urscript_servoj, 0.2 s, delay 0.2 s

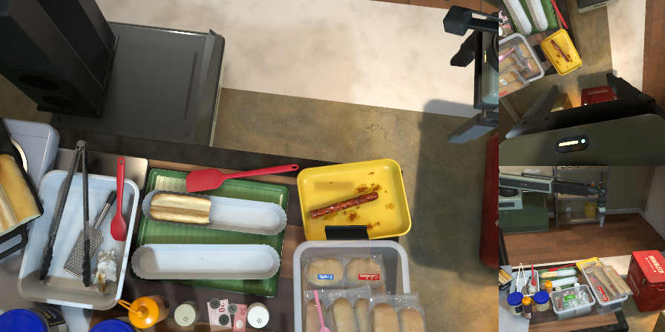R joints 24 251 0 -90 -24, 753 -315 399, 0 0 -100, 0 100 0, 110. Torso joints 905. Camera 477 -612 1070, -3 22 -97, 99 13 0
servoj([0.4208, 0.251, -0.0004, -1.5710, -0.4207])
rq_move(0)
set_torso([0.905])

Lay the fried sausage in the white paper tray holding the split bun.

servoj([0.4456, 0.239, 0.0374, -1.5354, -0.2568])
rq_move(104)
